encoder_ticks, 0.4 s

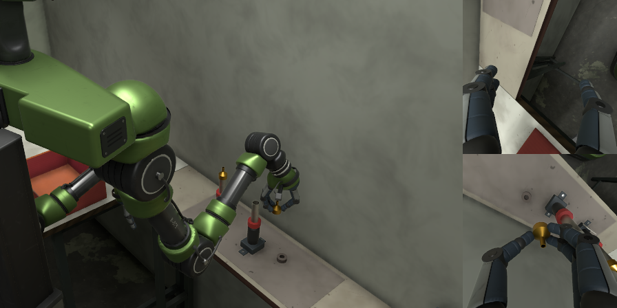R joints 8 18 106 151 97 54, 585 -327 1032, 11 10 -99, -36 93 5, 18, tips 0 -17 144, 12 20 146, -12 17 147. L joints -12 -1 108 10 -113 13, 501 110 903, 52 -13 -84, -85 -4 -52, 126, tips 0 75 145, 12 -74 147, -12 -74 147. Torso joints 700. Base. Camera -566 -773 2027, 74 39 -55, 49 -87 4
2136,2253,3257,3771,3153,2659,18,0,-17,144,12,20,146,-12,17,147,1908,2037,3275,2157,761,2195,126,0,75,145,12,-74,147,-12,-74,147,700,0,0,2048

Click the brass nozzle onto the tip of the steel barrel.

2054,2264,3314,3737,3246,2673,4,0,11,129,12,-5,135,-12,-9,134,1908,2037,3275,2157,761,2195,126,0,75,145,12,-74,147,-12,-74,147,700,0,0,2048
